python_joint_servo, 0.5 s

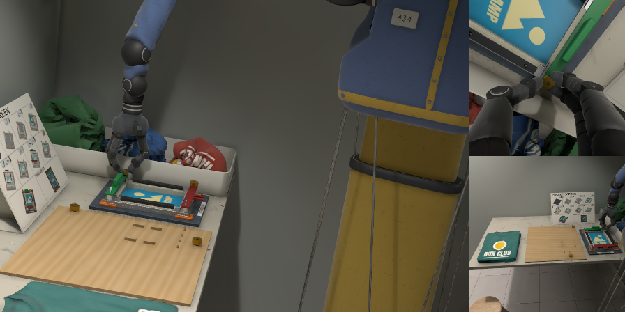R joints 63 112 -126 106 -28 -5 122, 89 -814 73, 0 0 -100, 72 -70 0, 12, tips 0 -19 175, 15 15 178, -15 17 178. Torso joints 945. Camera 2032 233 803, -90 -33 -28, -38 92 15
arm.servo_j([1.092, 1.953, -2.206, 1.855, -0.483, -0.087, 2.132])
arm.gripper.move(0.012)
arm.move_thumb(0.000, -0.019, 0.175)
arm.move_index(0.015, 0.015, 0.178)
arm.move_middle(-0.015, 0.017, 0.178)
torso.move(0.945)

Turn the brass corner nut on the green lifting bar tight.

arm.servo_j([1.113, 1.953, -2.218, 1.849, -0.493, -0.085, 2.244])
arm.gripper.move(0.000)
arm.move_thumb(0.000, 0.003, 0.164)
arm.move_index(0.015, 0.002, 0.172)
arm.move_middle(-0.015, -0.006, 0.168)
torso.move(0.946)
